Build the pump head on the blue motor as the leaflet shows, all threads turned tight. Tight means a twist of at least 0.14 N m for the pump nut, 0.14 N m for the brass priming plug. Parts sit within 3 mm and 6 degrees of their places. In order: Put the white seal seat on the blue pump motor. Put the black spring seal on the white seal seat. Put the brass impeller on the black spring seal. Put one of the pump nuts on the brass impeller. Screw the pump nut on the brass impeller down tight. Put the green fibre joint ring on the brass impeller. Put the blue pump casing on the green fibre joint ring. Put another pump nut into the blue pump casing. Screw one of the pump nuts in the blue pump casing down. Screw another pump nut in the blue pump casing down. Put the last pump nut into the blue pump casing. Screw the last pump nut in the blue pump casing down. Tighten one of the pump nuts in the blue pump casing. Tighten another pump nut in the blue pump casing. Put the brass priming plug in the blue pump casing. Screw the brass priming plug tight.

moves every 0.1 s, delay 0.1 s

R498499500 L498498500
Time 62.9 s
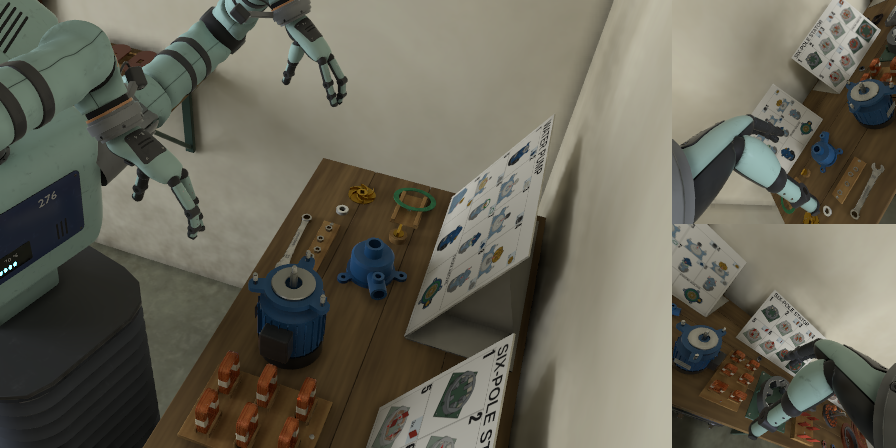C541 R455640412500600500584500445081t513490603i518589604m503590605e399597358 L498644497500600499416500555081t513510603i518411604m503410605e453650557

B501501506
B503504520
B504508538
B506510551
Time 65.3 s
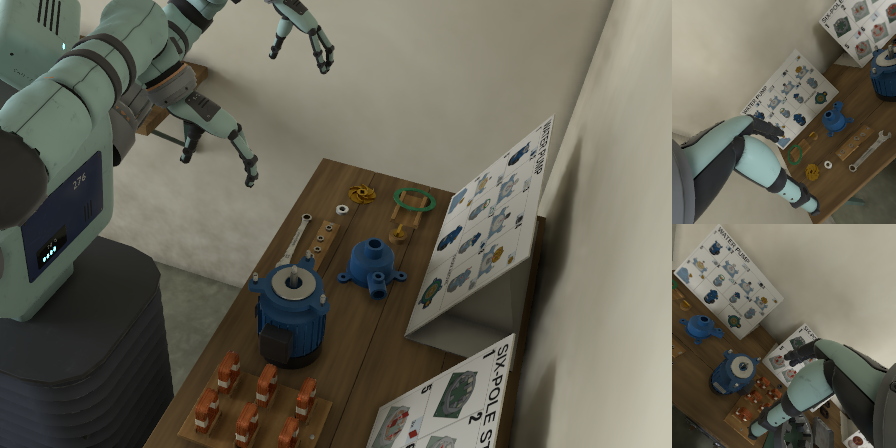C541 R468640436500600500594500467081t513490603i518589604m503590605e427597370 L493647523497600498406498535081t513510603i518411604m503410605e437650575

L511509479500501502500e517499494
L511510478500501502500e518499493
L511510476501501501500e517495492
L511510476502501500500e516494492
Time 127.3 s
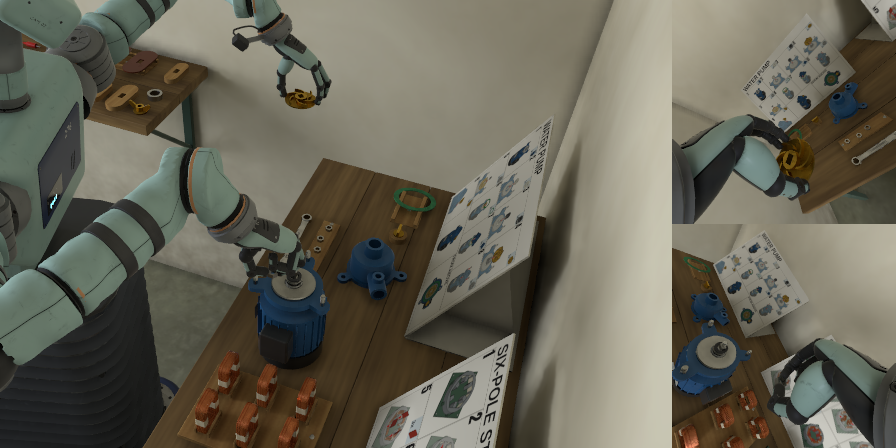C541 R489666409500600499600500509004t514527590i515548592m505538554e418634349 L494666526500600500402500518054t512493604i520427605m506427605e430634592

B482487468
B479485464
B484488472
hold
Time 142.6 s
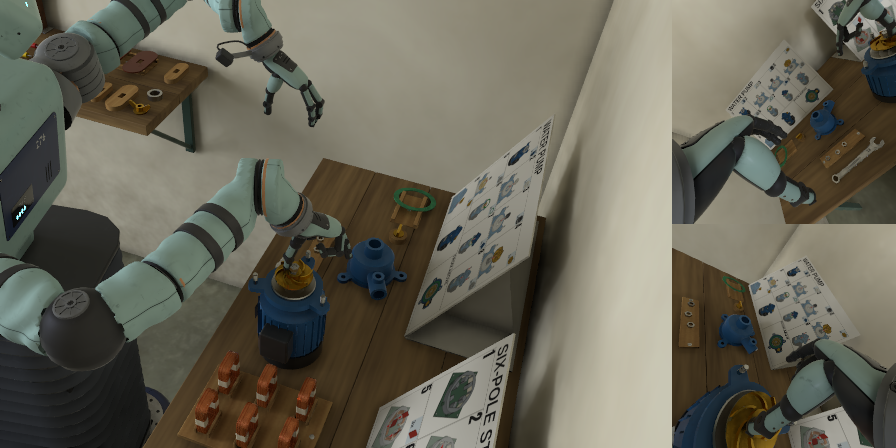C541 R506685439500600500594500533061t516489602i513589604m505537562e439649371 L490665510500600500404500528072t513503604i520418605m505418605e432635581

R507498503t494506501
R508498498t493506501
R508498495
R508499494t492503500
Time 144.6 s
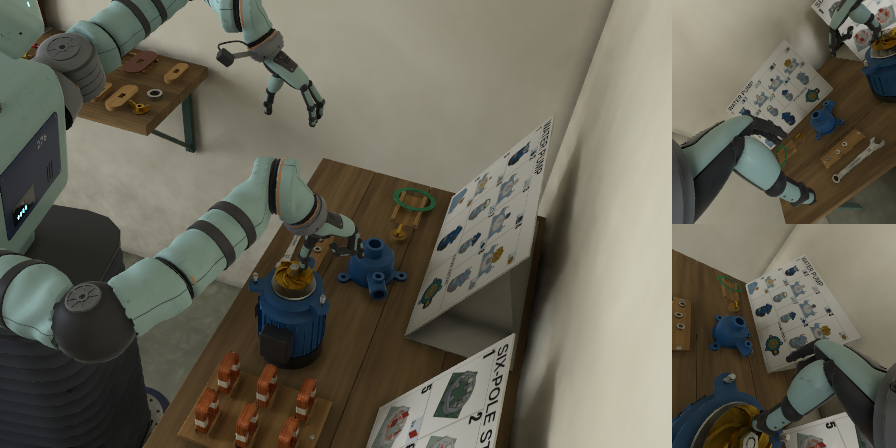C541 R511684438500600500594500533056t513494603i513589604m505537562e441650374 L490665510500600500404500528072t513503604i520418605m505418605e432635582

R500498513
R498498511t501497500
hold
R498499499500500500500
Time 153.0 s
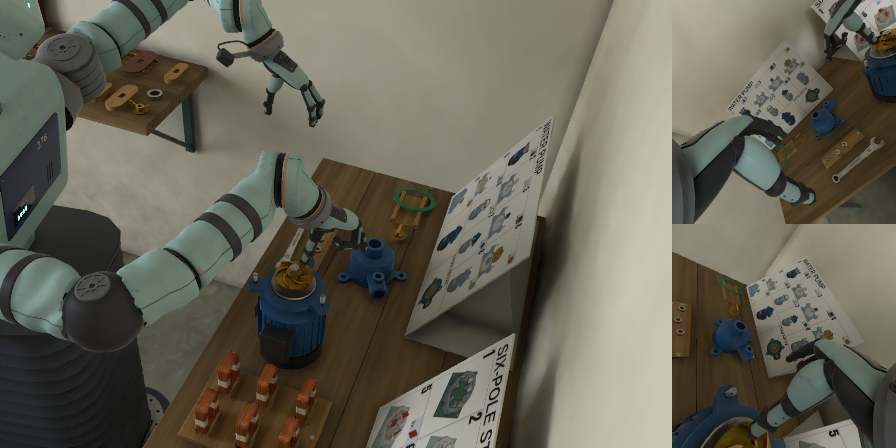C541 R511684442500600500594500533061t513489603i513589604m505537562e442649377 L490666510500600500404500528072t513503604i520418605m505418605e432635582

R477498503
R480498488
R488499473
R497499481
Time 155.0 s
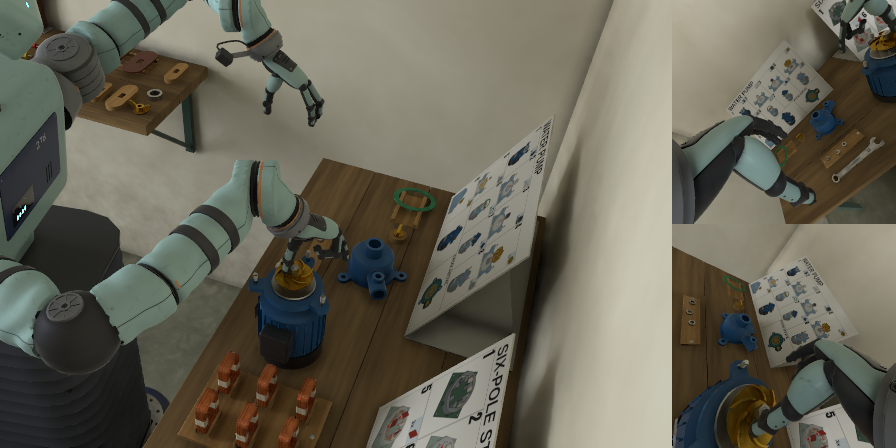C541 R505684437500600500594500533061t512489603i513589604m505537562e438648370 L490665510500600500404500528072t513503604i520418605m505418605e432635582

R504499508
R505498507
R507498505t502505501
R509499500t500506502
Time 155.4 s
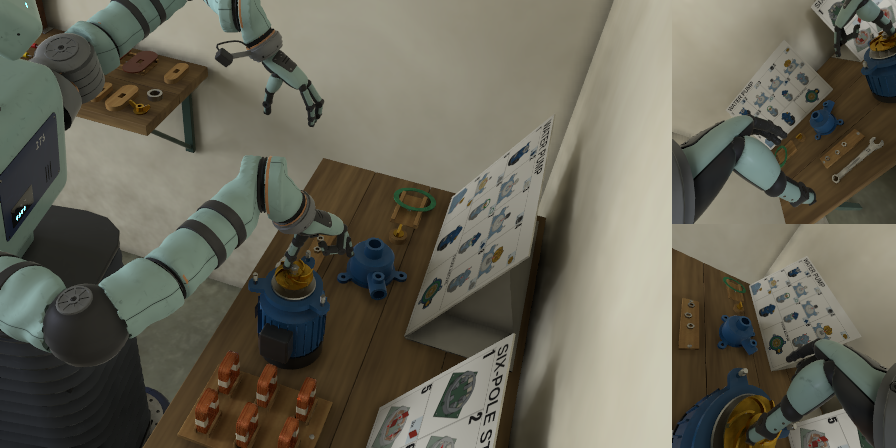C541 R507684440500600500594500533064t515486602i513589604m505537562e440648373 L489665510500600500404500528072t513503604i520418605m505418605e432635581

R509499496t498507502
R508499495
R507498496t493508502
R493499507t492507501
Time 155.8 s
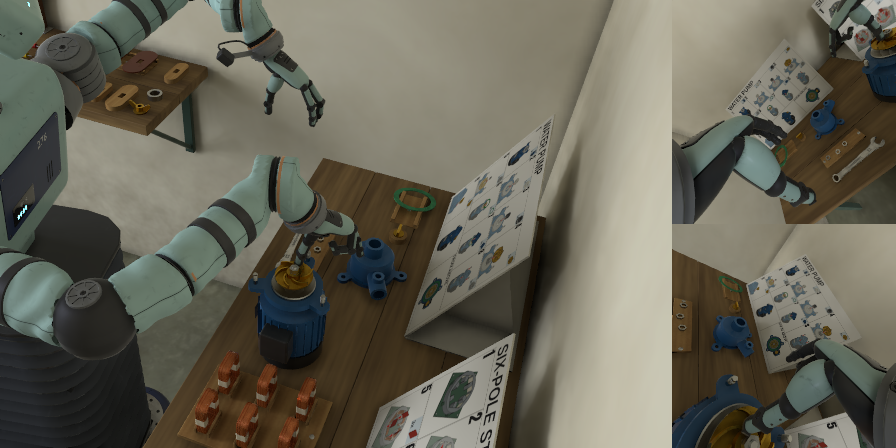C541 R510684439500600500594500533060t517491603i513589604m505537562e441649374 L490666510500600500404500528072t513503604i520418605m505418605e432635582

R479498515t497499500
R480498497t500498500
R488498477t501497499
R497499482t501497499
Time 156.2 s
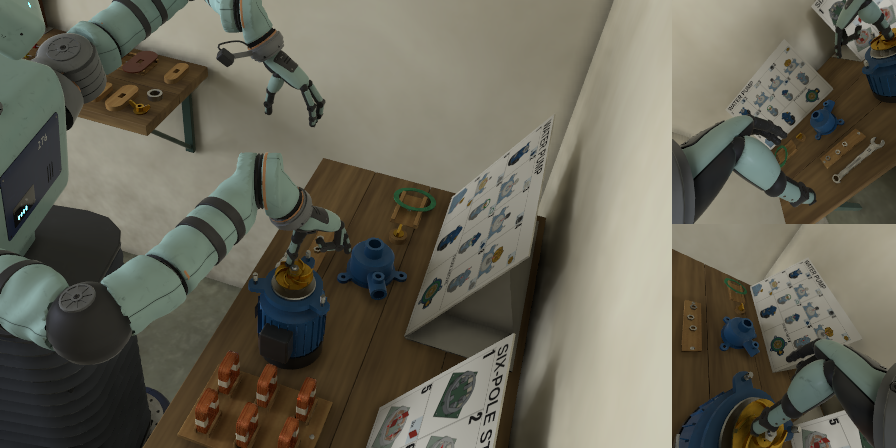C541 R504684438500600500594500533059t513492604i513589604m505537562e438648369 L490666510500600500404500528072t513503604i520418605m505418605e432635582

R504499497
R505499506
R504499508
R504498507
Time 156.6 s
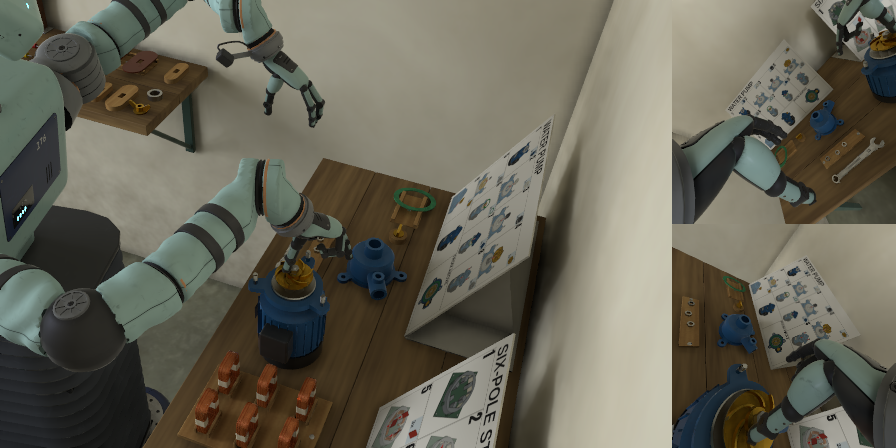C541 R506684438500600500594500533065t512486602i513589604m505537562e439648371 L490665510500600500404500528072t513503604i520418605m505418605e432635581

R506498504t501505502
R508499499t500506502
R508499495t499508502
R509499495t496509502
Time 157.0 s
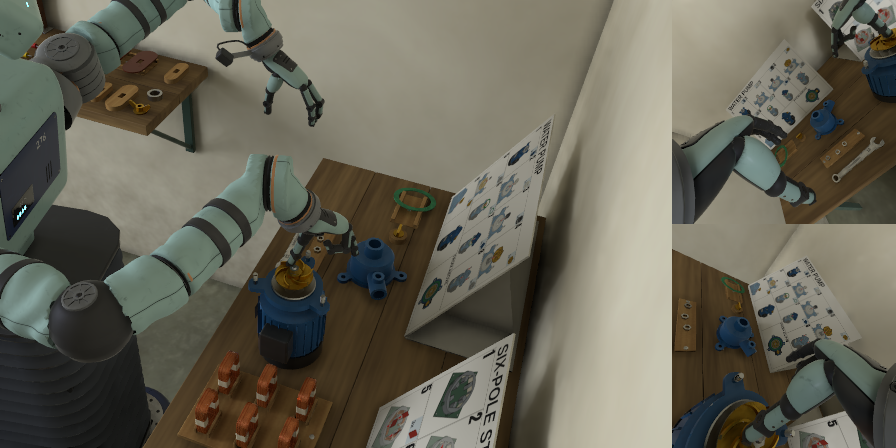C541 R509684439500600500594500533065t518486602i513589604m505537562e440649373 L490666510500600500404500528072t513503604i520418605m505418605e432635582

R510500497t494508502
R506500503t491508502
R500498511t497501500
R498497509t499499500
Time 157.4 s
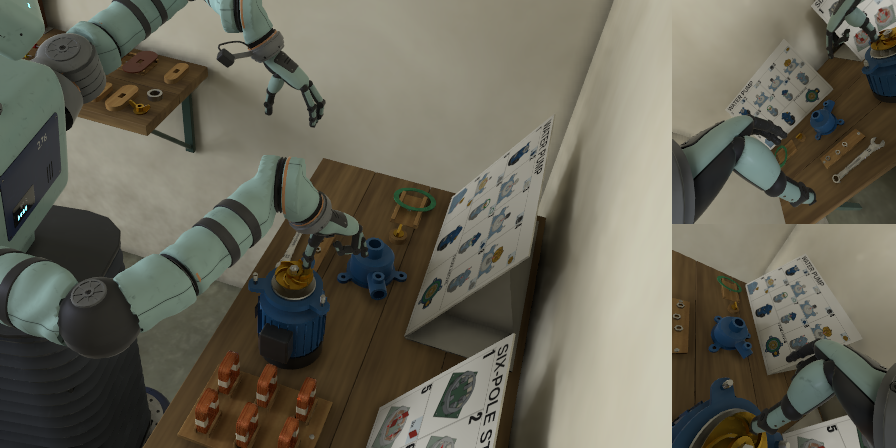C541 R512684441500600500594500533057t512493604i513589604m505537562e442649377 L490666510500600500404500528072t513503604i520418605m505418605e432635582

Rt500497499
R498499500
R498499499t501498500
hold
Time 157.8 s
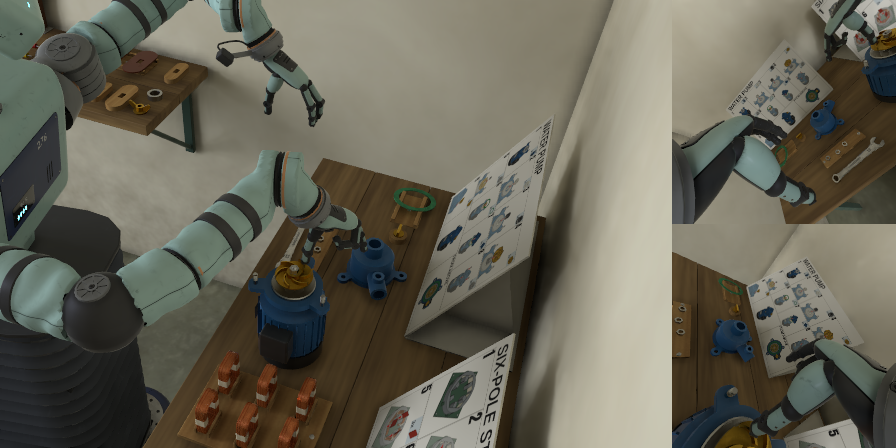C541 R511684442500600500594500533060t512490603i513589604m505537562e442649377 L490665510500600500404500528072t513503604i520418605m505418605e432635582

hold
hold
hold
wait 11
R487499503
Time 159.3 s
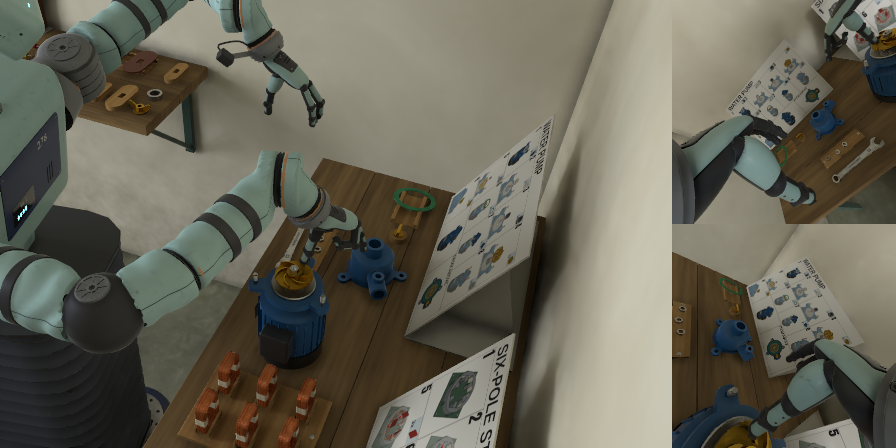C541 R511684442500600500594500533061t513490603i513589604m505537562e442649377 L490666510500600500404500528072t513503604i520418605m505418605e432635582

R477499503
R480498487
R488498473
R497499482
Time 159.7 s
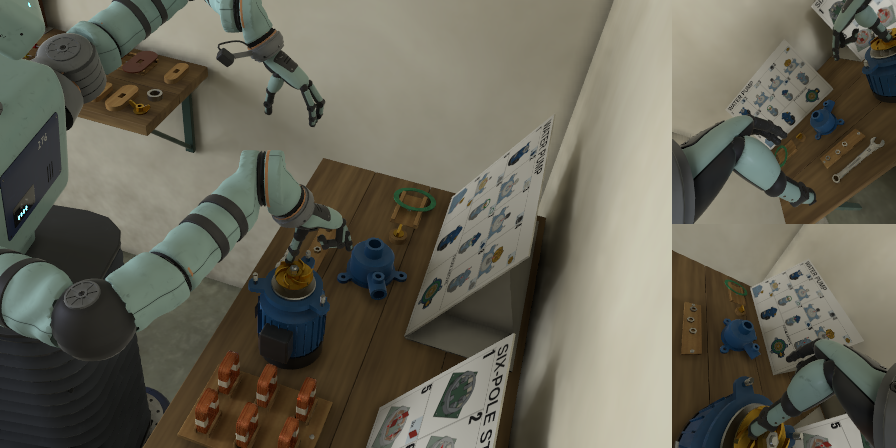C541 R505684439501600500594500533061t513490603i513589604m505537562e438648369 L490666510500600500404500528072t513503604i520418605m505418605e432635582

R504499498
R505499507
R503499508
R504498506
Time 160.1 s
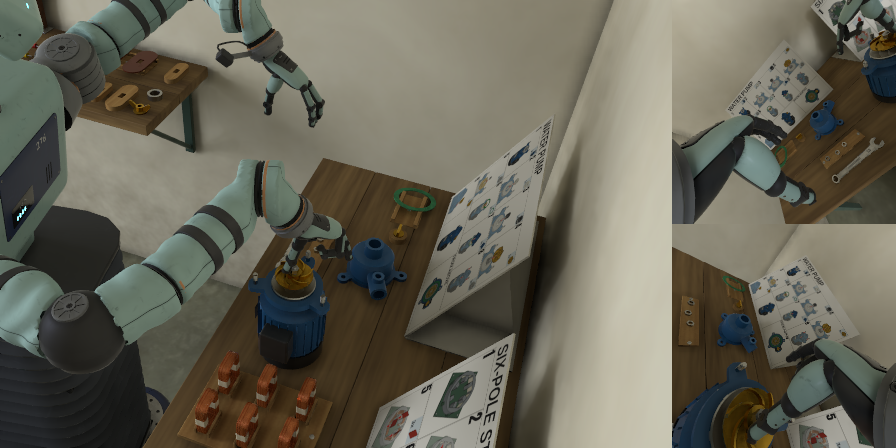C541 R506684438500600500594500534066t512485601i513589604m505537562e439649371 L490665510500600500404500528072t513503604i520418605m505418605e432635581

R506498504t502506502
R507499500t500508503
R508499496t499510503
R509500495t496511503
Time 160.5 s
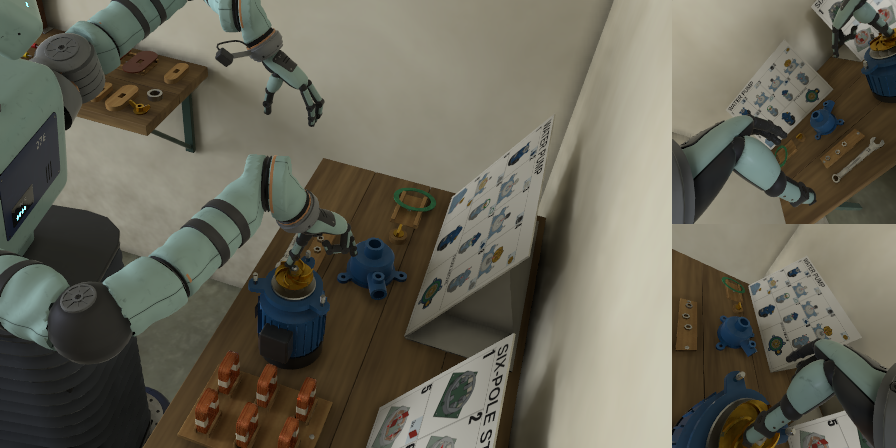C541 R508684439500600500594500533067t518484601i513589604m505537562e440649373 L489665510500600500404500528072t513503604i520418605m505418605e432635581

R508500497t494511503
R495500507
R481499514t491506502e499494500
R480498497t498499500
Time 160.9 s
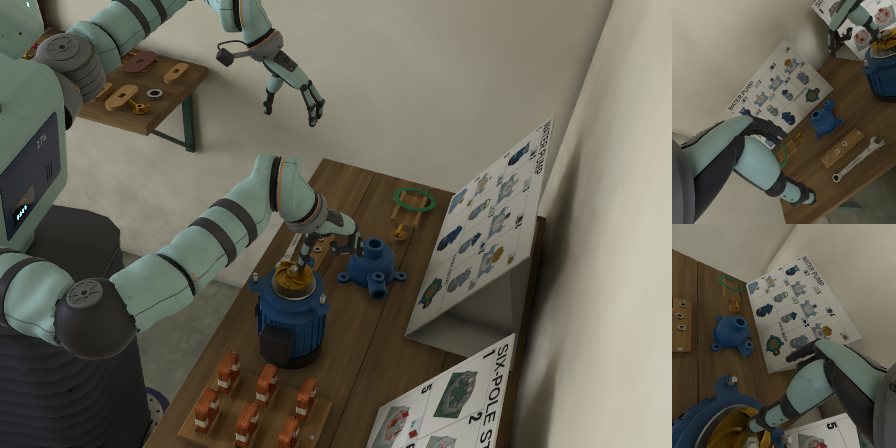C541 R508685441500600500594500533057t512494604i513589604m505537562e441648374 L490666510500600500404500528072t513503604i520418605m505418605e432635581

R487498477t500497499
R496499482t501496499
R504499496t496495498
R506499505t497497499
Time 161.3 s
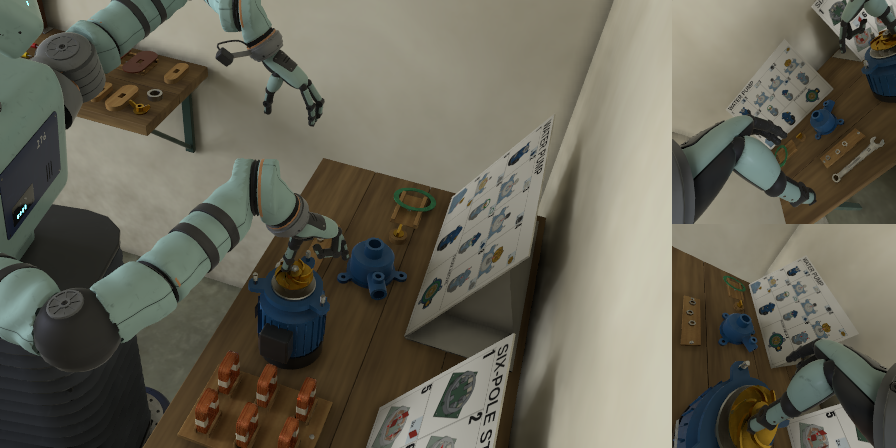C541 R504684436500600500594500533060t513491604i513589604m505537562e438648370 L489665510500600500404500528072t513503604i520418605m505418605e432634582

R504499508
R504498506
R506498504t501506502
R507498500t502509503
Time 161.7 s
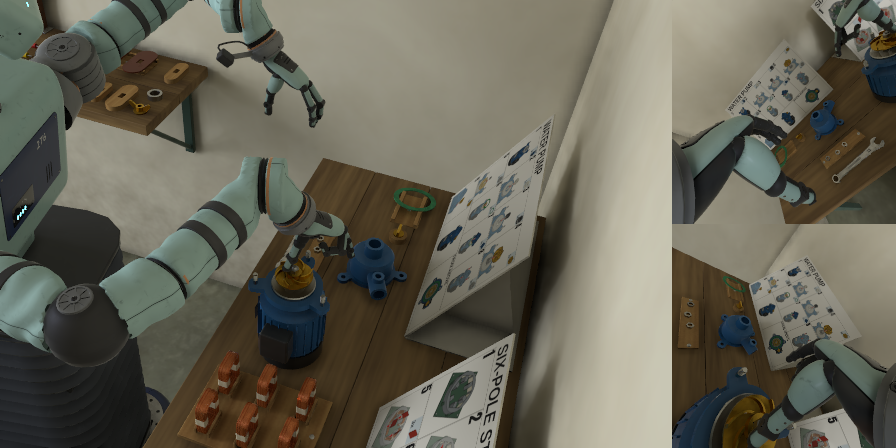C541 R507684439500600500594500533069t510482600i513589604m505537562e440648373 L490665510500600500404500528072t513503604i520418605m505418605e432634582

R508499496t502511504
R510501496t499512504
R509502498t496511503
R495501507t494511503
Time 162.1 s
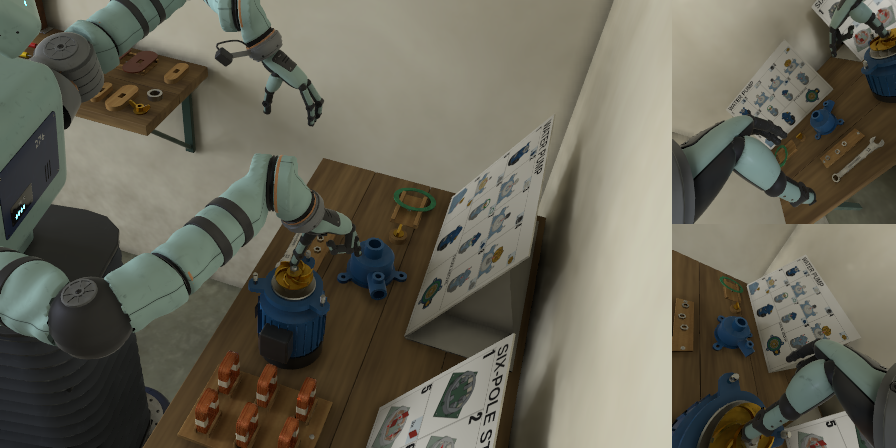C541 R510684439499600500594501533066t518485602i513589604m505537562e441648375 L489665510500600500404500528072t513503604i520418605m505418605e432635581

R480501513t493512503
R480502497501499499500t498511502
R487502477t503506502
R496498482t502498500
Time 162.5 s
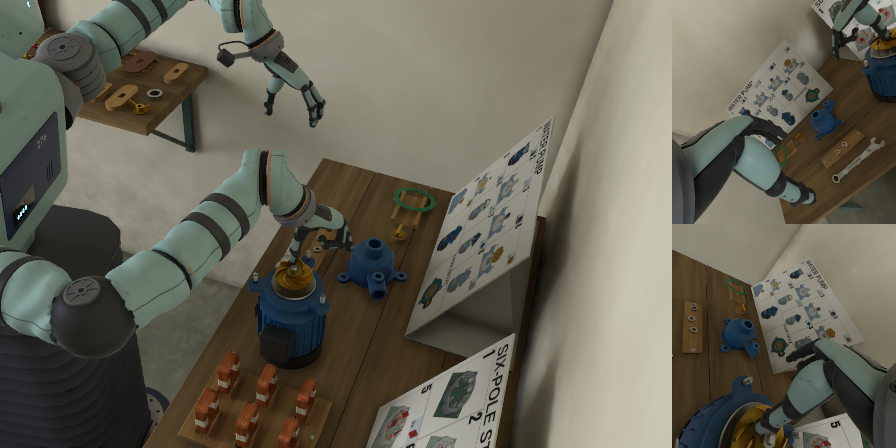C541 R505684439499600500594501534054t513497605i513589604m505537562e438648370 L490666510500600500404500528072t513503604i520418605m505418605e432635582

R504499495t496494499
R506500503t493495498
R504499506t493498498
R505499505t493500499
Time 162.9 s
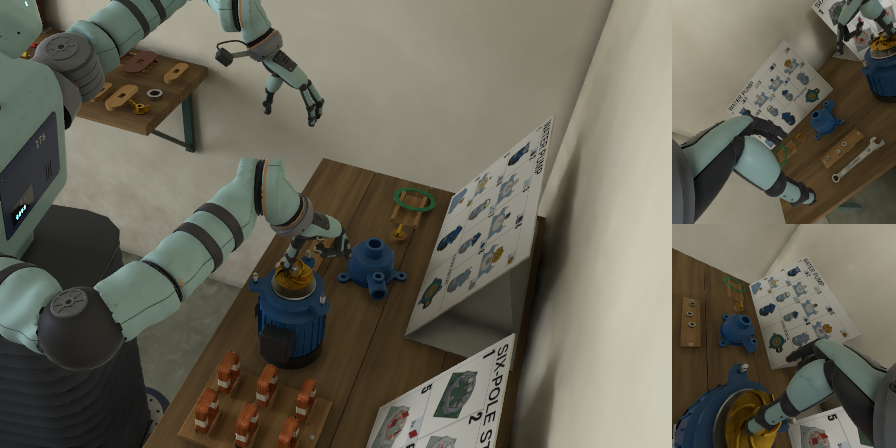C541 R506684438499600500594500534063t516488603i513589604m505537562e439648371 L490665510500600500404500528072t513503604i520418605m505418605e432635581

R507498502t494503500
R507497498t494506501
R508498495t493507501
R509499494t492507501
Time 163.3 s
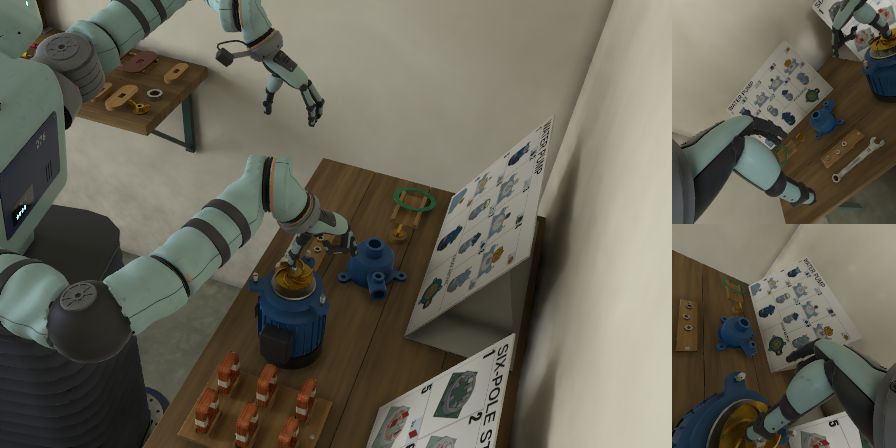C541 R508684440499600501594500533063t517487602i513589604m505537562e440649373 L489665510500600500404500528072t513503604i520418605m505418605e432635582

R510499495t490507501
R506499502t490507501
R500499511t499500501
R498498510t503497500
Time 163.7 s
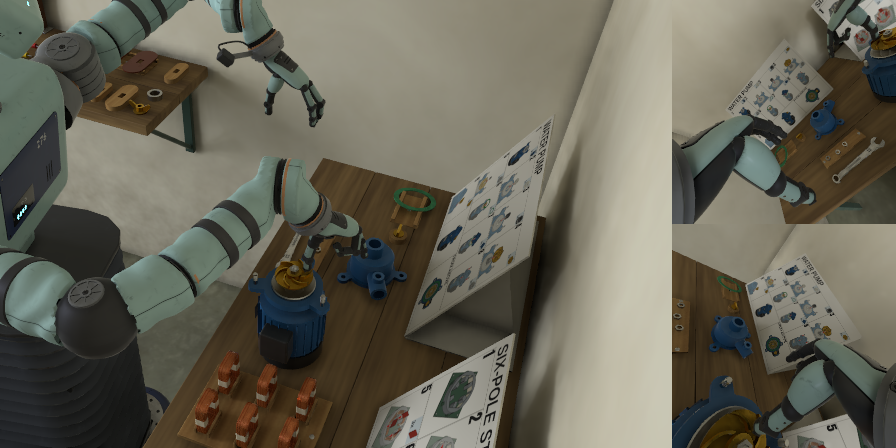C541 R512685440499600501594500533056t509494603i513589604m505537562e442649376 L490666510500600500404500528072t513503604i520418605m505418605e432634581

Rt504497500
Rt504497499
Rt502498500
hold
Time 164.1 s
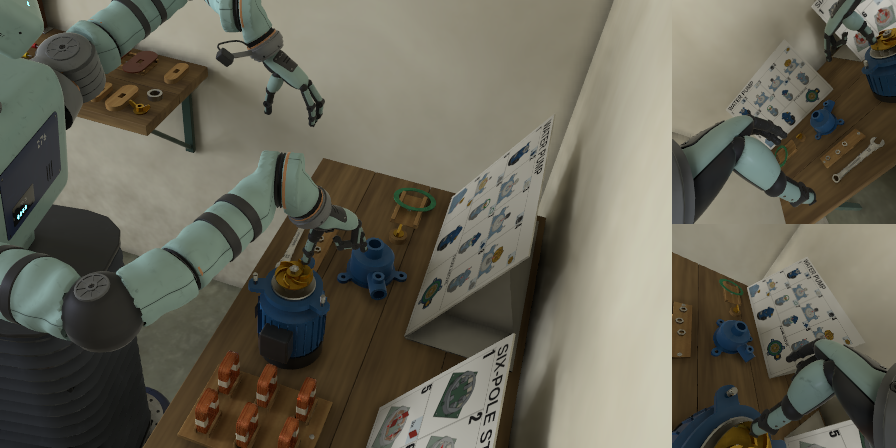C541 R512684442500600500594500534060t513491603i513589604m505537562e442649377 L490665510500600500404500528072t513503604i520418605m505418605e432634582

hold
hold
R498498500
hold
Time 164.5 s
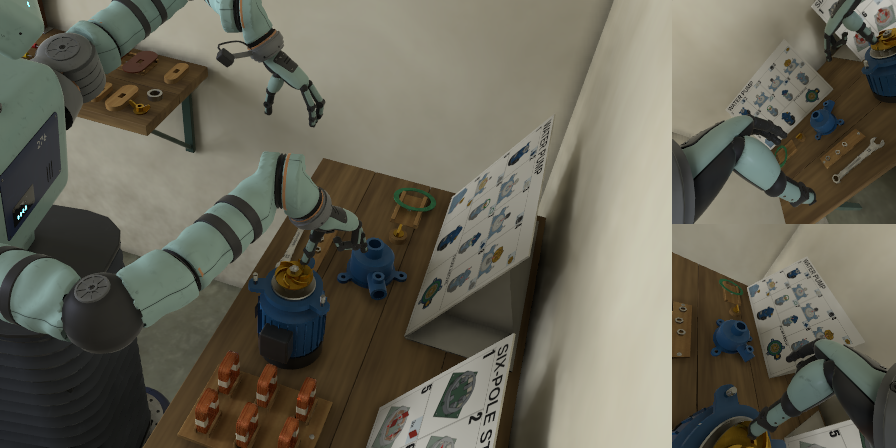C541 R512684442500600500594500534061t513490603i513589604m505537562e442649377 L490666510500600500404500528072t513503604i520418605m505418605e432634582

hold
hold
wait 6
R486499503
R475499503
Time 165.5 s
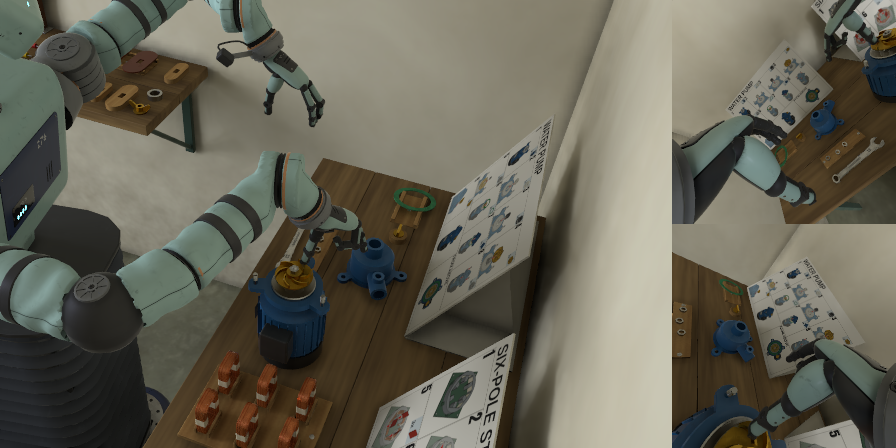C541 R509685443500600500594500534061t513490603i513589604m505537562e441649376 L490666510500600500404500528072t513503604i520418605m505418605e432634582

R479498487499501500500
R489498473
R498498482500500500500
R503499498
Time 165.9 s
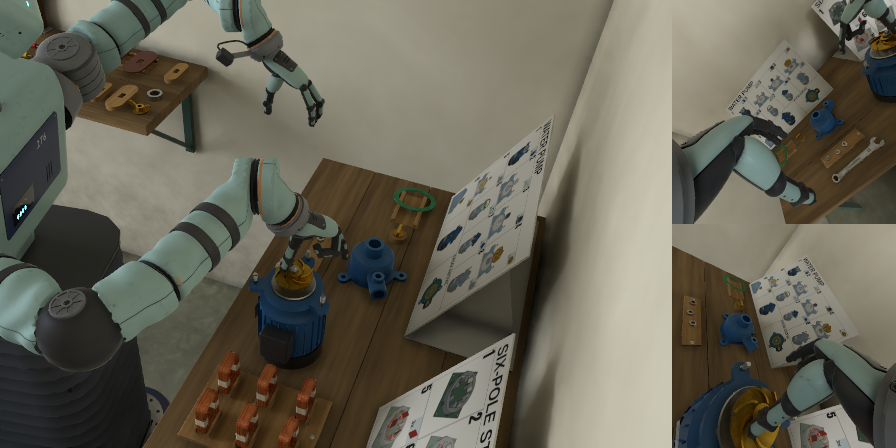C541 R504684436500600500594500533061t513490603i513589604m505537562e438648369 L490665510500600500404500528072t513503604i520418605m505418605e432634582

R504499507
R503499509
R504499506t500503501
R506498503
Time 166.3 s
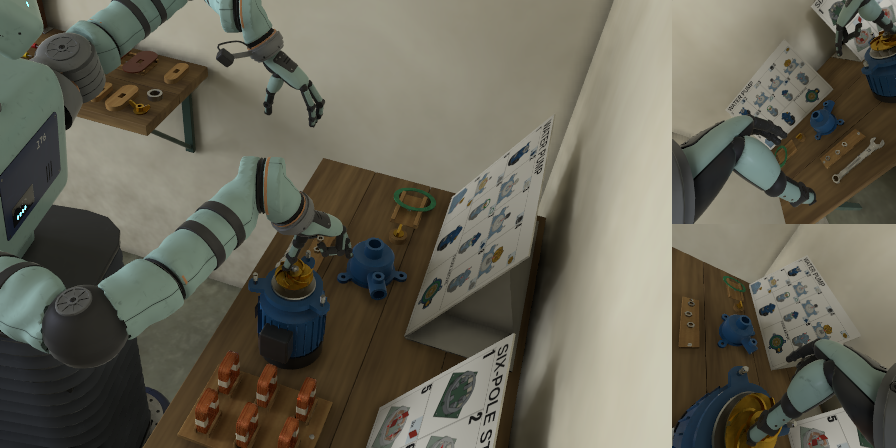C541 R506684439500600500594500533066t513485602i513589604m505537562e439648372 L490665510500600500404500528072t513503604i520418605m505418605e432634582

R507498499t500506502
R508499496t499509503
R509500496t498510503
R510500497t496512504
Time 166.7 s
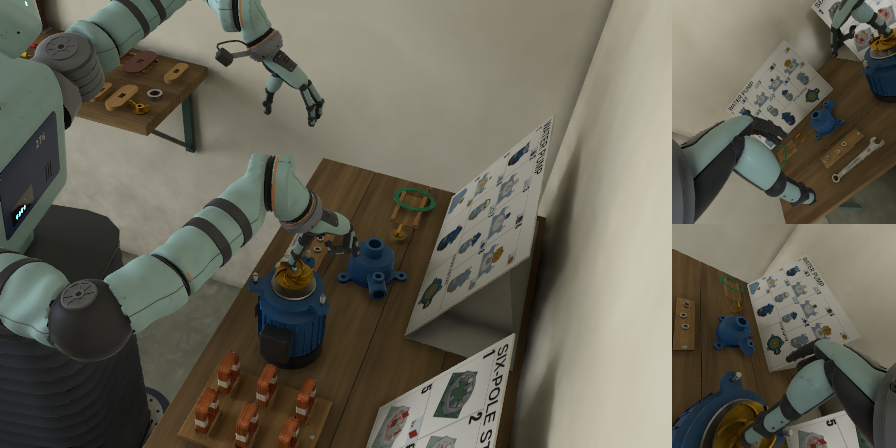C541 R509684439499600500594501533066t518485602i513589604m505537562e440649374 L489665510500600500404500528072t513503604i520418605m505418605e432635582

R507500504t493511503
R502501510t492511503
R499500508t497506501
R497498503t500498499
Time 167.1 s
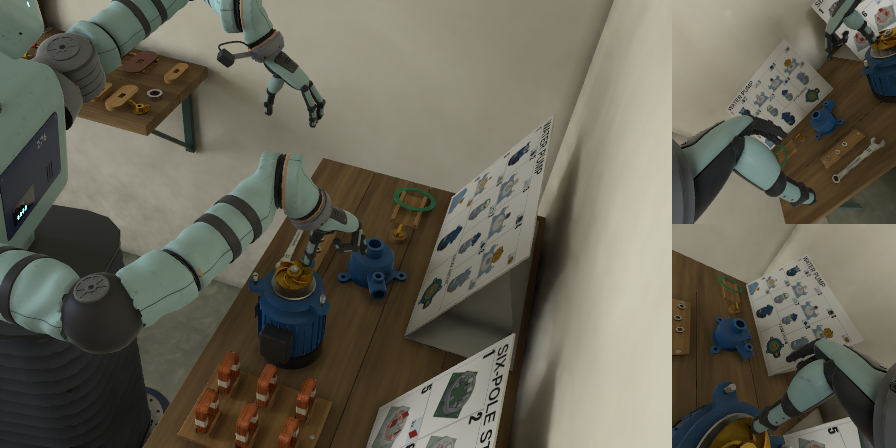C541 R512684442500600499594501533056t511494604i513589604m505537562e442649377 L490666510500600500404500528072t513503604i520418605m505418605e432635581

hold
Rt502495499
hold
hold
hold
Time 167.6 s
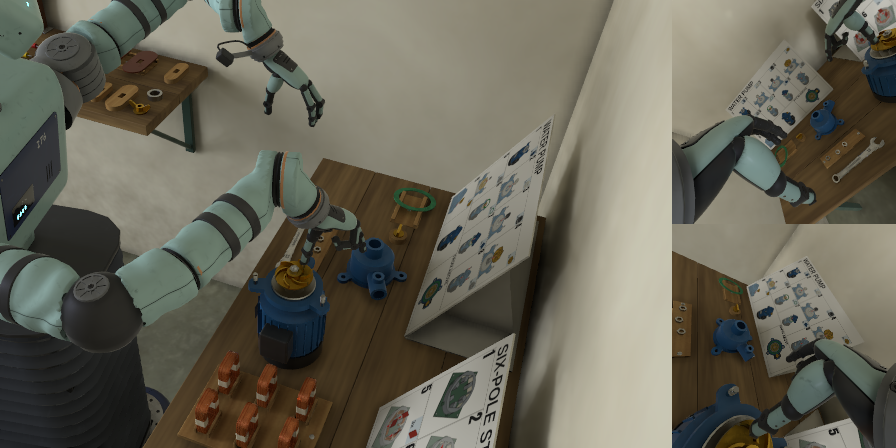C541 R511684442500600500594500533061t512490603i513589604m505537562e442649377 L490666510500600500404500528072t513503604i520418605m505418605e432634582

hold
hold
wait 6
R497494498t500507501i499494501
R494489497500499500500t500510499i499487495
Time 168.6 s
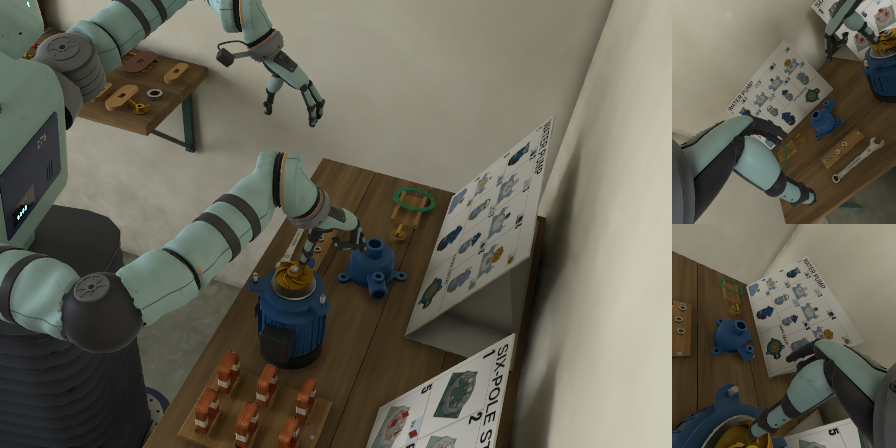C541 R511684442500600500594500533059t512491604i513588604m505537562e442648377 L490666510500600500404500528072t513503604i520418605m505418605e432634582

R490490495500494500500t500514493i499483488
R487494493501489500500t500513488i500487488
R485496491501488500500t500510488i501490492
R485497491500487500500t501511492i502490497
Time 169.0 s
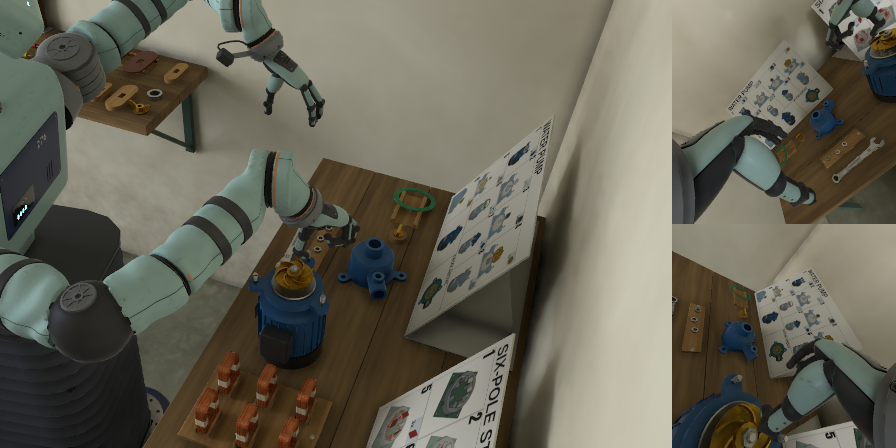C541 R506681439501600500589499545033t513508594i513568592m505537562e439649371 L490666510500600500404500528072t513503604i520418605m505418605e432634582

R485499492500487501500t501511496i501490499
R485499492500487501500t501510499i501495500
R485499492500487501500t501509500i500495500
R486499492500487500500t500501500i500499500
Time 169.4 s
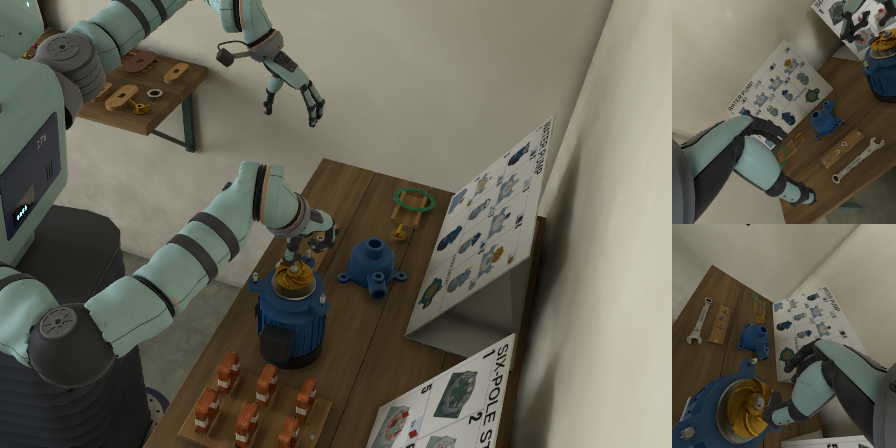C541 R500681436500600500578500563017t514519591i514559592m505537562e435651365 L490666510500600500404500528072t513503604i520418605m505418605e432634582

R488499493501487500500t500498499i501497499m500500499
R491499495501488501500t500497500i501498500m500500501
R495499497500493501500t500503500i500498500
hold
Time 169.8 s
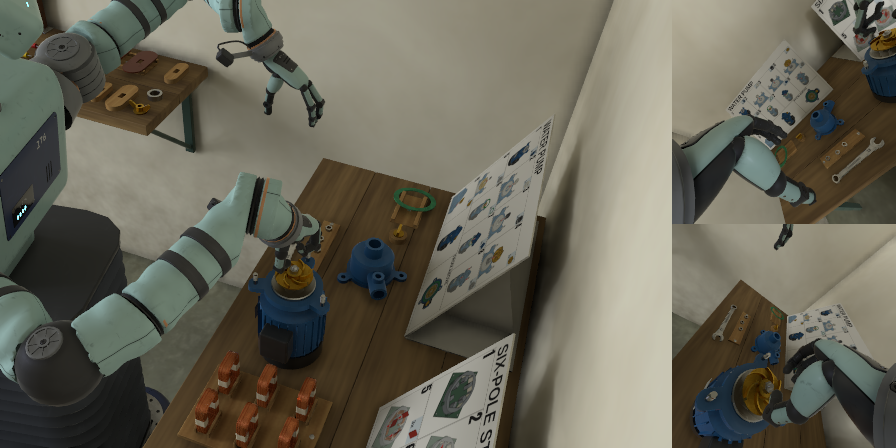C541 R497681433500600501567500575016t514519591i515557591m505537562e434653362 L490665510500600500404500528072t513503604i520418605m505418605e432634582

hold
Rt500501499i500497499m500500499
Rt500501500i500499500
Ri500499500
Rt500503499i500497499m500500498
Rt501501500i500501500m500500501
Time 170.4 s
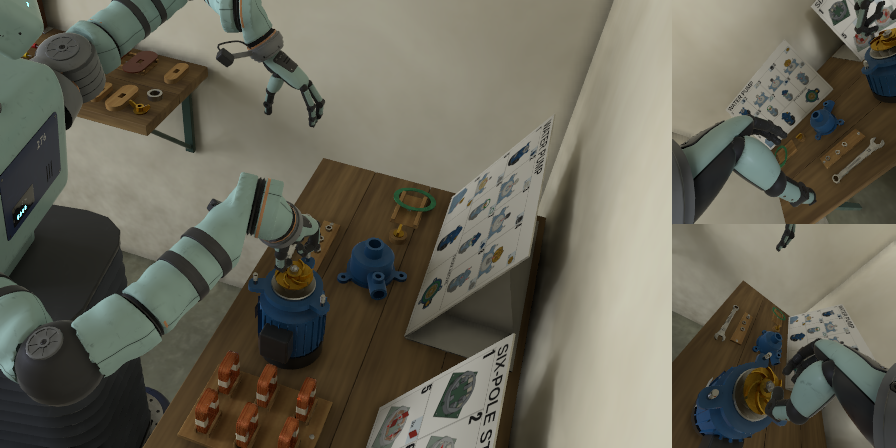C541 R497681433500600500567500574009t514524590i515554591m505537561e434653362 L490666510500600500404500528072t513503604i520418605m505418605e432634582

hold
hold
Rt500499500
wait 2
R498501500
R498504500
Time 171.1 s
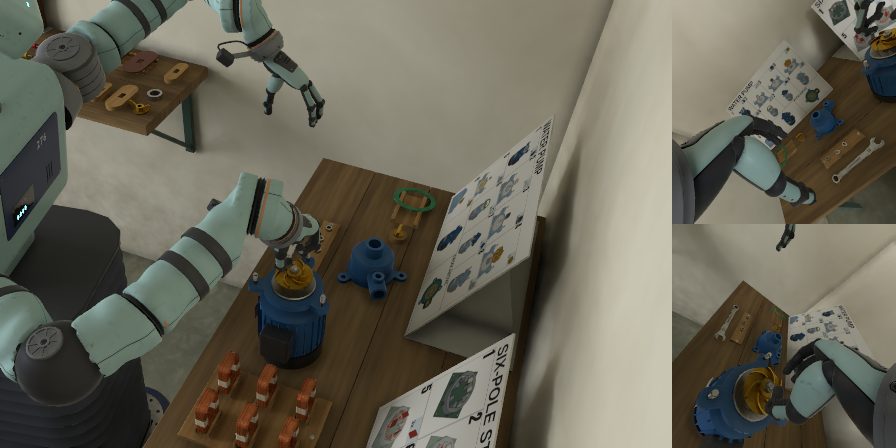C541 R496682433500600500567500574011t515523590i515556591m505537563e434653362 L490666510500600500404500528072t513503604i520418605m505418605e432634582

R498509500
R498513500500499499500
R498510499
R498505499500500500500
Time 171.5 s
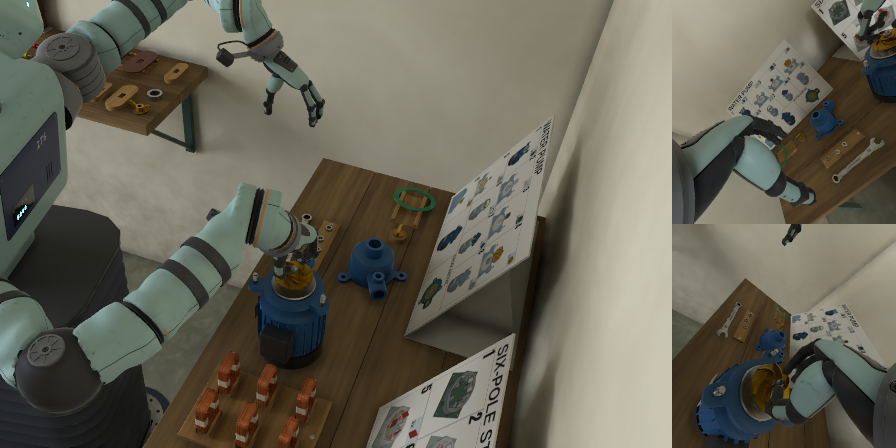C541 R496687433500600500566500575011t515523590i515556591m505537563e433656362 L490666510500600500404500528072t513503604i520418605m505418605e432634582

R498502500
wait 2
Rt500502500i500498500
Rt500505500i500496500
hold
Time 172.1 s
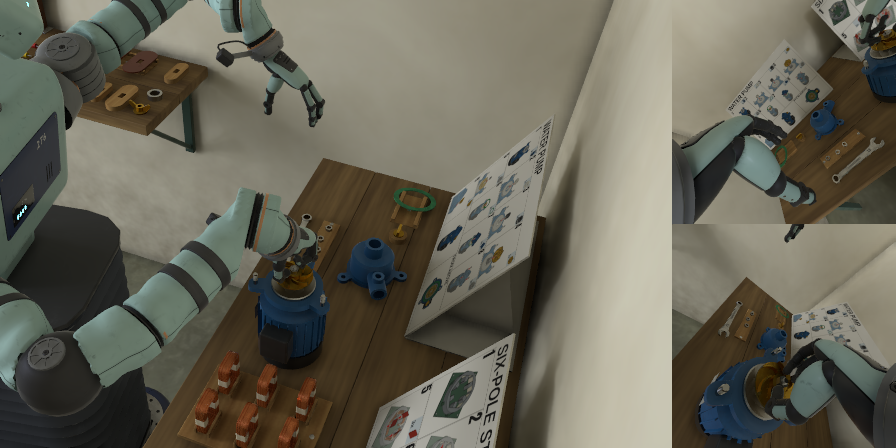C541 R496687434500600500566500575010t515524590i515555591m505537563e433657362 L490666510500600500404500528072t513503604i520418605m505418605e432634582

Ri500496500
Rt500498500i501496500
Rt500497500i501496501
Ri500499500
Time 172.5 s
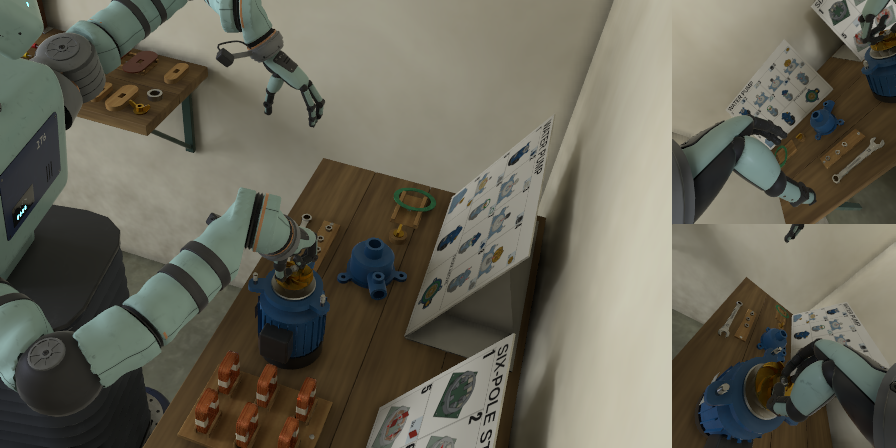C541 R496687433500600500566500575005t515526590i515551591m505537563e433657362 L490665510500600500404500528072t513503604i520418605m505418605e432634582

Rt501505498i501495498m500500499
R499499499t501512495i502490494m500500497
Rt502516492i503486491
R498498499500501500500m500500497
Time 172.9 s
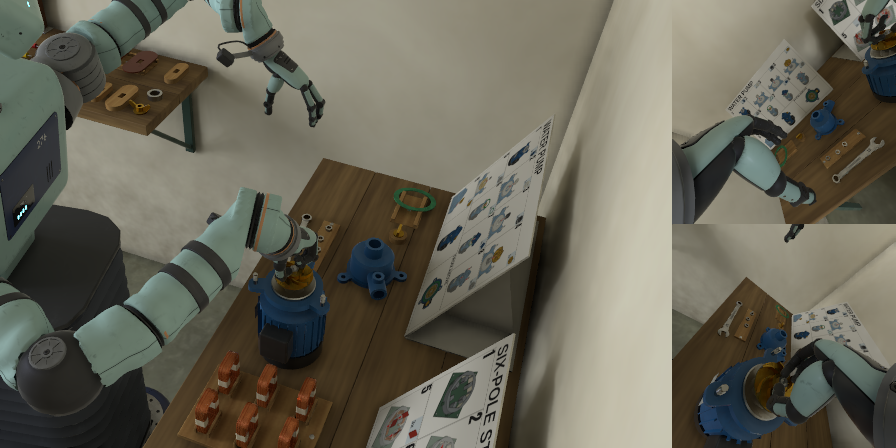C541 R496687434500600500566500575003t515527590i517549591m505537561e433657362 L490666510500600500404500528072t513503604i520418605m505418605e432634582

R499498499500509500500t502516492i502485491m500500497
R499498499500518500500
R499498499500521500500m500500497
R499499498500521500500i503485490
